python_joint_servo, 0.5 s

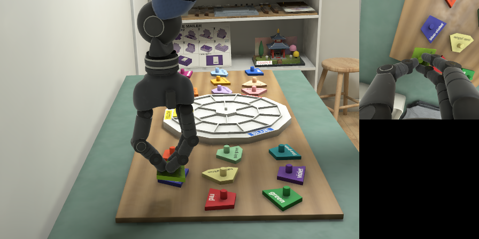R joints 120 -16 -108 82 -68 31 -32, 636 371 98, 0 0 -100, -74 -67 0, 0, tips 0 -12 175, 15 14 178, -15 2 175. Torso joints 523. Base. Camera 264 1133 510, 38 -85 -36, -92 -39 -4
arm.servo_j([2.093, -0.276, -1.878, 1.439, -1.178, 0.550, -0.558])
arm.gripper.move(0.000)
arm.move_thumb(0.000, -0.012, 0.175)
arm.move_index(0.015, 0.014, 0.178)
arm.move_middle(-0.015, 0.002, 0.175)
torso.move(0.523)
base.move(0.000, 0.000, 0.000)

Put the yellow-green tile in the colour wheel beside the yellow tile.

arm.servo_j([2.065, -0.093, -1.866, 1.580, -1.225, 0.487, 0.147])
arm.move_thumb(0.000, -0.003, 0.171)
arm.move_index(0.015, 0.002, 0.174)
arm.move_middle(-0.015, 0.001, 0.174)
